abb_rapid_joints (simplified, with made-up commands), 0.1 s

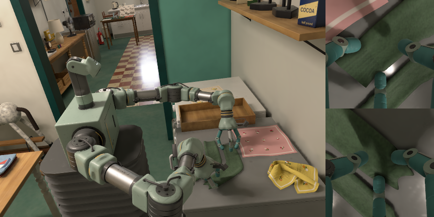R joints 85 44 -95 119 -138 77 26, 509 -135 871, 37 24 -90, -75 -49 -44, 36, tips 0 -26 147, 23 12 146, -23 12 146. L joints 81 19 -81 55 -105 91 -89, 631 65 873, -3 -44 -90, -7 -90 44, 56, tips 0 35 147, 32 -18 147, -32 -17 147. Torso joints 318. Base. Camera 376 -937 1652, -4 89 -46, 99 -2 -13
T_ROB_R: MoveAbsJ [85.3,44.4,-95.2,119.4,-138.1,77.4,25.7], v10, fine, tool0;
T_ROB_R: g_MoveTo 36.2;
T_ROB_R: Set_thumb [0.0,-25.6,146.9];
T_ROB_R: Set_index [23.1,12.4,146.5];
T_ROB_R: Set_middle [-23.5,12.2,146.3];
T_ROB_L: MoveAbsJ [81.3,18.9,-81.2,55.2,-104.8,91.5,-88.7], v10, fine, tool0;
T_ROB_L: g_MoveTo 56.3;
T_ROB_L: Set_thumb [0.0,35.1,146.7];
T_ROB_L: Set_index [32.3,-17.6,146.7];
T_ROB_L: Set_middle [-32.2,-17.4,146.6];
Set_torso [317.6];
Set_base [0.0,0.0,0.0];

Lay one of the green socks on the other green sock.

T_ROB_R: MoveAbsJ [85.1,44.6,-95.4,119.5,-137.9,77.3,25.2], v30, fine, tool0;
T_ROB_R: g_MoveTo 27.8;
T_ROB_R: Set_thumb [0.0,-19.6,146.9];
T_ROB_R: Set_index [18.1,10.4,146.5];
T_ROB_R: Set_middle [-19.5,11.2,146.3];
T_ROB_L: MoveAbsJ [80.8,19.1,-81.1,55.3,-104.7,91.1,-88.6], v30, fine, tool0;
T_ROB_L: g_MoveTo 46.9;
T_ROB_L: Set_thumb [0.0,30.4,146.9];
T_ROB_L: Set_index [27.3,-15.6,146.7];
T_ROB_L: Set_middle [-27.2,-15.4,146.6];
